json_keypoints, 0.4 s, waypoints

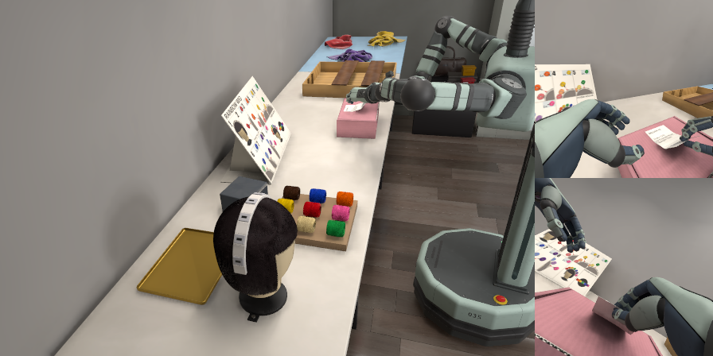R 562 -101 122, 57 48 -67, 74 5 67, 0, tips 13 37 103, 17 45 105, 4 46 105, -10 47 101. L 554 38 182, 18 -78 -60, -98 -12 -14, 37, tips 12 -15 104, 17 -64 105, 3 -64 105, -11 -65 102. Base. Camera 120 1556 769, 43 -74 -51, -88 -46 -8
{"right": {"points": [493.2, -158.4, 202.1, 554.2, -101.1, 115.6, 568.9, -100.0, 129.0], "thumb": [12.9, 36.6, 103.2], "index": [17.4, 45.0, 104.6], "middle": [3.7, 46.0, 104.6], "ring": [-10.3, 46.7, 101.2]}, "left": {"points": [532.1, 131.0, 254.1, 526.0, 34.5, 177.4, 582.2, 41.3, 185.6], "thumb": [12.2, -14.7, 104.2], "index": [17.5, -64.5, 105.5], "middle": [3.4, -64.5, 105.2], "ring": [-10.6, -65.1, 102.4]}, "base": [0.0, 0.0, 0.000]}

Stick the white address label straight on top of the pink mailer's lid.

{"right": {"points": [494.0, -158.4, 202.4, 554.9, -100.9, 115.8, 569.7, -99.8, 129.3], "thumb": [14.1, 46.1, 99.3], "index": [16.8, 38.9, 102.1], "middle": [3.8, 43.0, 103.3], "ring": [-10.2, 47.1, 101.5]}, "left": {"points": [532.5, 131.3, 254.4, 526.3, 34.9, 177.6, 582.6, 41.7, 185.9], "thumb": [12.4, -14.9, 104.2], "index": [17.4, -64.0, 105.5], "middle": [3.5, -64.0, 105.1], "ring": [-10.5, -64.8, 102.4]}, "base": [-0.1, 0.0, 0.000]}
